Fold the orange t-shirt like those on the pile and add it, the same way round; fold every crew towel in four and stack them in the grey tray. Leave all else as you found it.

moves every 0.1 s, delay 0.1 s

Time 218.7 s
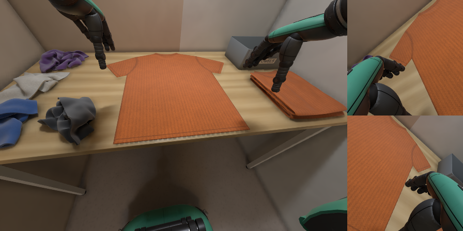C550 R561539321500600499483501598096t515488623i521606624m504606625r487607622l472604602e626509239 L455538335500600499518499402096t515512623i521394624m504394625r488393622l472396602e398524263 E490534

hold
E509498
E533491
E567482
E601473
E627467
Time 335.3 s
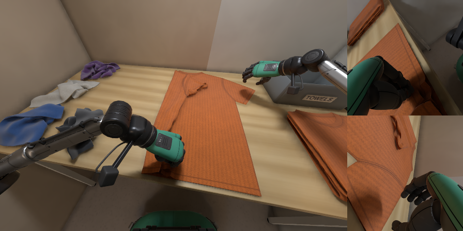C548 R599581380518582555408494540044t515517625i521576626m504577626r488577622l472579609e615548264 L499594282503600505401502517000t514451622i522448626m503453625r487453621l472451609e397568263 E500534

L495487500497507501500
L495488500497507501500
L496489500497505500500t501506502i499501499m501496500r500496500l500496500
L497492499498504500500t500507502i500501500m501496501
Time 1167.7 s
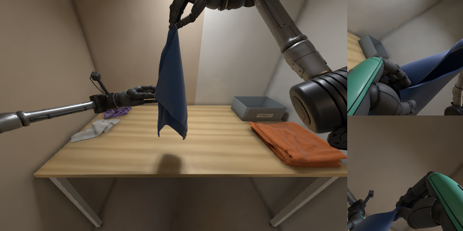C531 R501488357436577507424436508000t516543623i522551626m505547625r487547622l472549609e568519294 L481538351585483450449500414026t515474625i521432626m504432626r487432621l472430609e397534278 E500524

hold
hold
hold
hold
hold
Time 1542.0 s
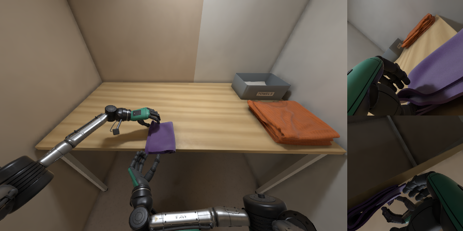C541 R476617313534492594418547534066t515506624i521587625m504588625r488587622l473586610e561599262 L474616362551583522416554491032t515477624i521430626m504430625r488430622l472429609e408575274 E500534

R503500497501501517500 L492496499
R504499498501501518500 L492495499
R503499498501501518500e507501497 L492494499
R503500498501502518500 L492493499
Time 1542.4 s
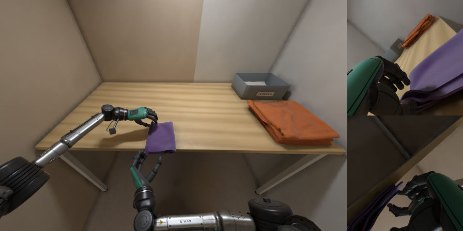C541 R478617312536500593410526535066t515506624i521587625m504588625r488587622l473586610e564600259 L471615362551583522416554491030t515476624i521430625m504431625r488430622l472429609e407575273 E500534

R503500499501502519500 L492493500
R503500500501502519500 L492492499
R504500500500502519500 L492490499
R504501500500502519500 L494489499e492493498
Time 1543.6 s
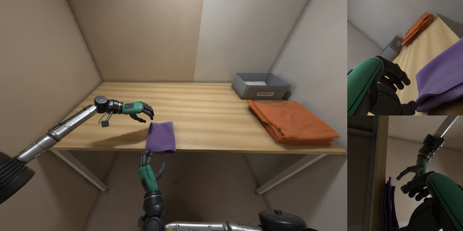C541 R482620312532529590422453543066t515506624i521587625m504588625r488587622l473586610e569602253 L467606361544587520412547490030t515476624i521430625m504431625r488430622l472429609e401569273 E500534

R504502500500502519500 L504490498497500507500
R504502501500502519500 L504493498497501508500
R503502501500502519500e500501499 L505495498498501508500
R503503501499502519500 L506497498498501508500
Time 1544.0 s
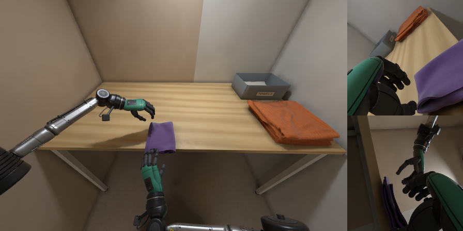C541 R483621312525538589439434545066t515506624i521587625m504588625r488587622l473586610e570603251 L468603360535593516408536489030t515476624i521430625m504431625r488430622l472429609e401565275 E500534

R503502502499502519500 L506499497498500508500
R503502502499502519500 L508498497498501508500
R503502503499501518500 L509499496497501508500
R504502504499501518500 L509499496497501508500
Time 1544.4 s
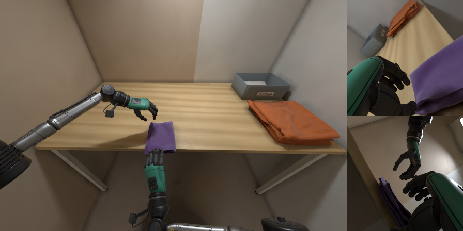C541 R484623313516545588460421547066t515506624i521587625m504588625r488587622l473586610e570604250 L470603359524596513404525489030t515476624i521430625m504431625r488430622l472429609e401562277 E500534

R504502504499502517500 L510500496498501508500
R503503503500502516500 L512499496498501508500
R502502503500501514500 L513499495498501508500
R502501503500501513500 L512500495498501508500
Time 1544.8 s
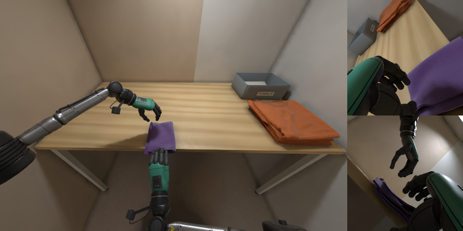C541 R485624314507548587481415549066t515506624i521587625m504588625r488587622l473586610e570604248 L474603357513599509402514489030t515476624i521430625m504431625r488430622l472429609e404559280 E500534

R502501503499501511500 L512500495498501507500e506491507
R501501502499501509500 L511500496498501506500
R501501502500500507500 L509499497499500505500
R501501501500500506500 L508500497499500504500
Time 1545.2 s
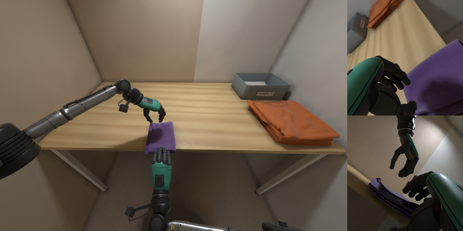C541 R485625315500550587494413550066t515506624i521587625m504588625r488587622l473586610e569605247 L478603355503600506401504490030t515476624i521430625m504431625r488430622l472429609e406556283 E500534

Re500499503 L505500497
R500500500500501502500 L503500498500501502500
hold
L501499500500500500500
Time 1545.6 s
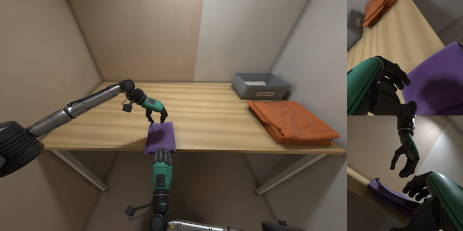C541 R485625316498550587499413550066t515506624i521587625m504588625r488587622l473586610e569604248 L480603354499600506400500491030t515476624i521430625m504431625r488430622l472429609e408555284 E500534

hold
hold
R500500507t500503500i500497500m500497500r500497500l499502499 L499498500500499500500
R500501515502500500500t500509500i500492500m500492500r500492500l499497499 L497497500500498499500
R500501519t500504500i500498500m500499500r500495500l499498499 L494494501500496498500
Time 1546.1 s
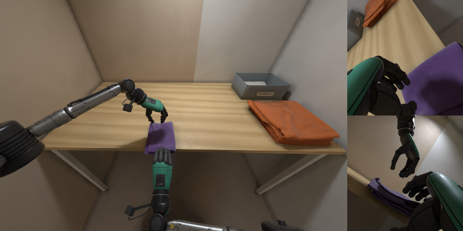C541 R485625316498550587499413550066t515506624i521587625m504588625r488587622l473586610e569604248 L480603354500600505400500491030t515476624i521430625m504431625r488430622l472429609e408555285 E500534

R500501518502499500500t501519498i500491499m500495499r500495500l500497499 L491491501500494496500
R500501516t500502500i500496500m500496500r500497500l500502499 L487487502501491495500
R500501514501500500500t500502500i500495500r500496500l500497500 L485486501501490495500
R500501511t499500500m499500500r500496500l500496500 L482484501501488494500
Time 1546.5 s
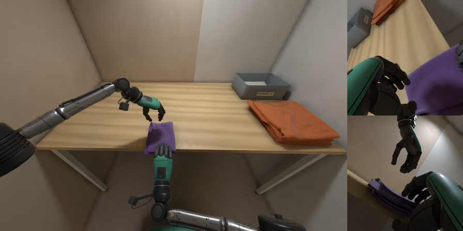C541 R485626324498547588498412547044t516520624i521578625m504581625r488580622l473583609e568603251 L477600355504600506402505482030t515476624i521430625m504431625r488430622l472429609e404555282 E500534

R500501509t501518497i500491499m500497499r500496500l500494500 L480485501500488493500
R501499506t500499500i500499500m500498500r499500500l500499500 L479485501501487493500
R501497504i500502500r500501500 L479486500502487494500
R501496502 L478487500503487494500
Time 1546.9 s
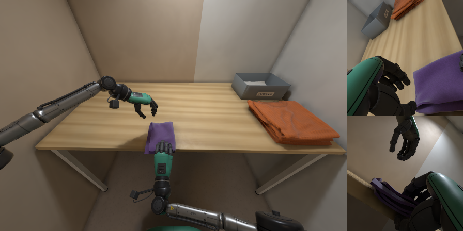C541 R485626328498547588499412547034t515526623i521573625m504578625r488576622l473578609e566603253 L470594355511599508406513468030t515476624i521430625m504431625r488430622l472429609e396554275 E500534

R500495501i500503500 L476488500503488494500
R499496500i500501500 L475489499503488494500
R500497500 L475488499503487494500
R500498500i500499500 L474489498503487494500e482490477
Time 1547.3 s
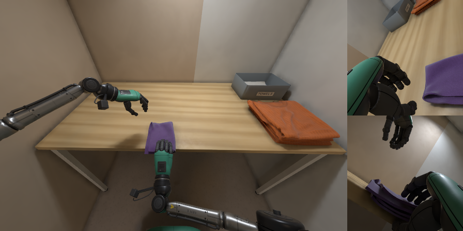C541 R485624329498547588499412547045t515517624i521578625m504577625r488577622l472579609e567603253 L460588356518597515416523450030t515476624i521430625m504431625r488430622l472429609e388553266 E500534

L474490498503488494500
L474491498503488494500
L475492498502489495500
L478494498502491496500
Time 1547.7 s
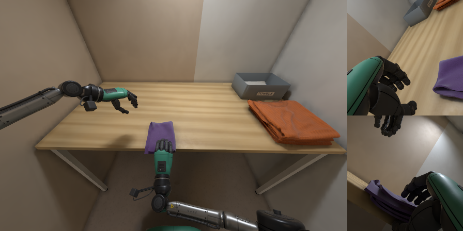C541 R485624329498547588499412547045t515517624i521577625m504577625r488577622l472579609e567603253 L451584355522595522427531439030t515476624i521430625m504431625r488430622l472429609e381549257 E500534

L482495498502492496500
L488497499501495497500
L493499499500497499500
L497500500
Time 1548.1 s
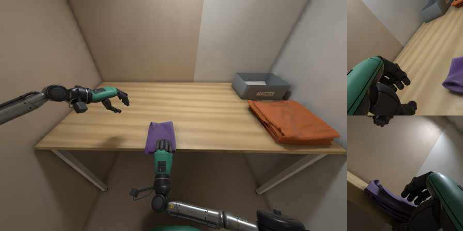C541 R485624329498547588499412547045t515517624i521577625m504577625r488577622l472579609e567603253 L442582355525593528439537431030t515476624i521430625m504431625r488430622l472429609e378547250 E500534

L499499500500499500500
L500499500
hold
Rt500503500i500498500m500497500r500497500l500498500
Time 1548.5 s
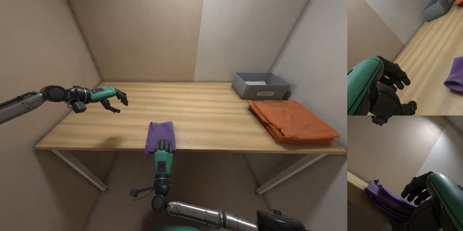C541 R485624329498547588499412547045t515517624i521577625m504577625r488577622l472579609e567603253 L441582355524593528440538429030t515476624i521430625m504431625r488430622l472429609e378546249 E500534

R499502499t500505500i500496500m500495500r500495500l500496500
R498504499i500496500m500495500r500495500l500496500
R498504498t500504500i500496500m500495500r500495500l500496500
R500503498t500504500i500496500m500495500r500495500l500496500
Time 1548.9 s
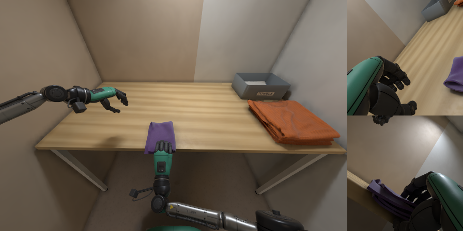C541 R485625328498547588499412547037t515521624i521573625m504572625r488572622l472575609e566603253 L441582355524593528440537429030t515476624i521430625m504431625r488430622l472429609e378546249 E500534

R500502497i500496500m500495500r500495500l500496500
R500501497t500504500i500496500m500495500r500494500l500495500
R500499496t500504500i500495500m500494500r500494500l500495500
R500498495t500504500i500495500m500494499r500494499l500495500
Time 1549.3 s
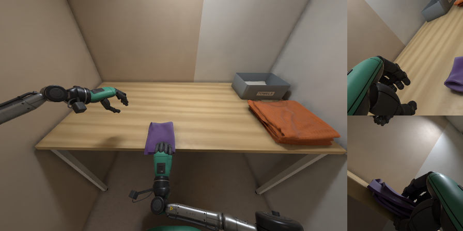C541 R484625327498547588499411547029t515525624i521570625m504568626r488567622l472570609e566603252 L441582355524593528440537430030t515476624i521430625m504431625r488430622l472429609e378546249 E500534

R500498495t500504500i500494500m500493499r500493499l500494500
R501497496t500504500i500494500m500493499r500494499l500494500
R501497497t500504500i500494500r500495500l500494500
R501497498t500504500i500493499m500494499r500495500l500494500
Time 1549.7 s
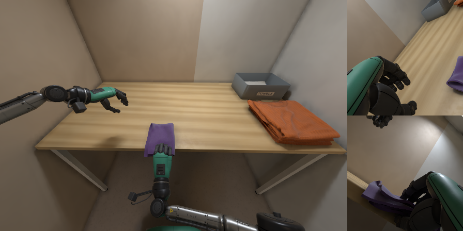C541 R485624326498547588498412547019t515529624i521564626m504562626r488561622l472563609e567603252 L441582355524593528440537430030t515476624i521430625m504431625r488430622l472429609e378546250 E500534

R500497498t500505500i500493499m500494499r500495500l500494500
R500497499t500505500i500493500m500494500r500494500l501494500
Rt500506500i500494500m500494500r500494499l501494500
Rt500507499i500492499m500493499r500493499l500494500
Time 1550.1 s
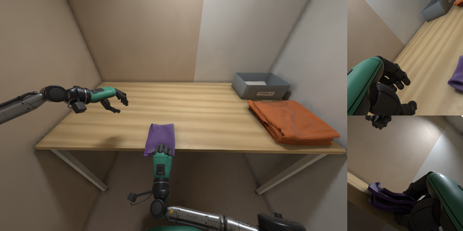C541 R485623325498547588499412547012t515532625i521559627m504558626r487556622l472555610e567603251 L441582355524593528440537430030t515476624i521430625m504431625r488430622l472429609e378546249 E500534

Rt500503499i500490498m500492498r500493499l500494500
Ri500494499m500491499r500494499
Rt501515496i499491497m500495497l501499499
Rt503533488i498483493m501491495
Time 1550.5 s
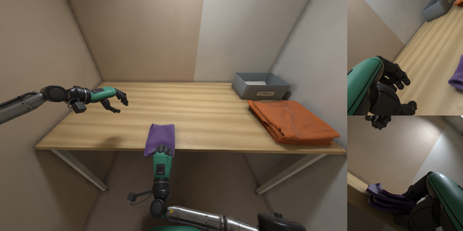C541 R484622325498547588499412547011t515529626i521556627m504555627r487551622l472549610e567603252 L441582355524593528440537430030t515476624i521430625m504431625r488430622l472429609e378546250 E500534

Rt505547477i498475488m501487492r501496499
Rt507547474i498472486m502485492r502492496
Rr502492496l500499500
Rt507545474m502484491r502492496
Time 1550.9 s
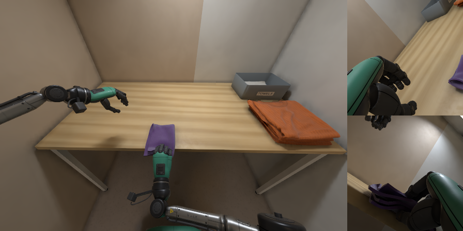C541 R485622325498546589498411546005t515535625i521556627m506555627r487550622l473550609e567603252 L441582355524593528440537430030t515476624i521430625m504431625r488430622l472429609e378546250 E500534

hold
hold
R500501499
R500499499498500501500m496485492
R500496500497500501500e502498503
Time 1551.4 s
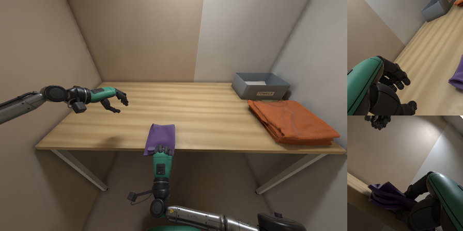C541 R485622325498546589498411546005t516536625i522556627m509555627r487550622l473549609e567603252 L441582355524593528440537430030t515476624i521430625m504431625r488430622l472429609e378546250 E500534

R500493500497500500500
R501489501496500500500
R501486501495500500500
R501482502494500500500
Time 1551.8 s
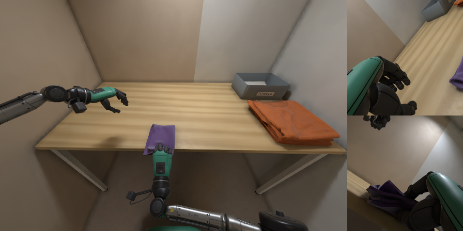C541 R485620325498549587499413549004t516536624i522556627m510555627r487548621l473549609e569603252 L441582355524593528440537430030t515476624i521430625m504431625r488430622l472429609e378546249 E500534

R501480502493500500500
R501477503492500500500
R501476504490500500500
R501474507489500500500
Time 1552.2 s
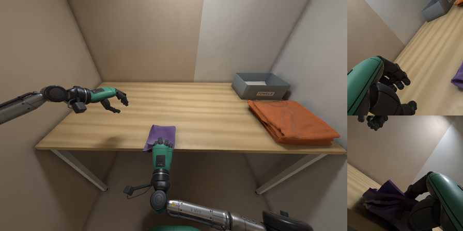C541 R485612326498559581499419559004t516536624i522556627m510555627r488546620l473549609e570602253 L441582355524593528440537430030t515476624i521430625m504431625r488430622l472429609e378546250 E500534

R501472511487500500500e495496510
R501472514486500500500e492495514
R501472516486500500500e488494516
R501474518486500500500e485494517
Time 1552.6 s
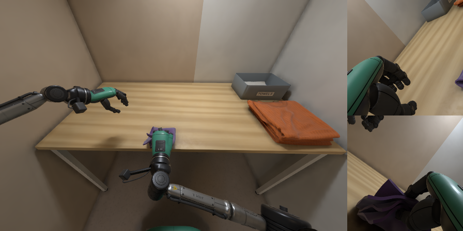C541 R486603329498570571498429570004t516536624i522556627m510555627r488546620l473549609e568601256 L441582355524593528440537430030t515476624i521430625m504431625r488430622l472429609e378546250 E500534

R501474519485500500500e482492519
R502475520486502500500
R503475522488503500500
R505476524488504501500
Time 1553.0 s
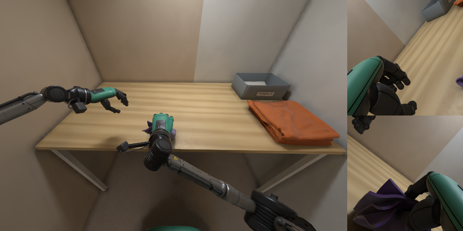C541 R486593336499583555498445583004t516536625i522555627m510555626r488545620l473549609e561598264 L441582355524593528440537430030t515476624i521430625m504431625r488430622l472429609e378546250 E500534

R506477525488504501500
R508478526488504500500
R509479526489504500500e484479524
R510480525489504501500e491475526
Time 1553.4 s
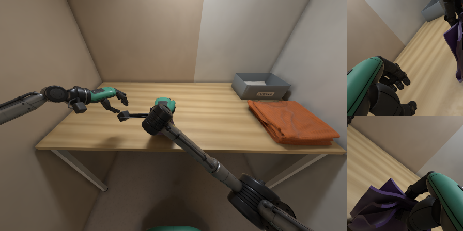C541 R488584345501592540503460592004t516536625i522555626m510555626r488545620l473549609e552592272 L441582355524593528440537430030t515476624i521430625m504431625r488430622l472429609e378546250 E500534

R511480523490505501500e496472526
R514480521492507501500e499473524
R516481519494508501500e503474522
R520483519495509501500e504477518
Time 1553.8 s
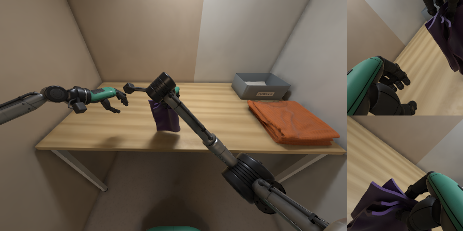C541 R493576356502597525511475596004t516535625i522555626m509555626r488545620l473549609e550582282 L441582355524593528440537430030t515476624i521430625m504431625r488430622l472429609e378546249 E500534

R522483519495510501500
R524484518495510502500e502481512
R525485516495509502500e510477513
R527485515496509501500e517473514
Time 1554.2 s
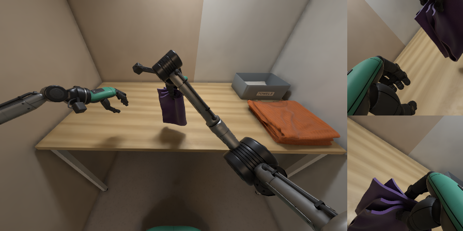C541 R501569363503599517524483596004t515535625i522555626m509555626r488545620l473549609e551573289 L441582355524593528440537430030t515476624i521430625m504431625r488430622l472429609e378546249 E500534

R527485514496509501500e518471514
R527486511496510501500e519473512
R527487510497509501500e520475509
R527487509498508501500e519478506
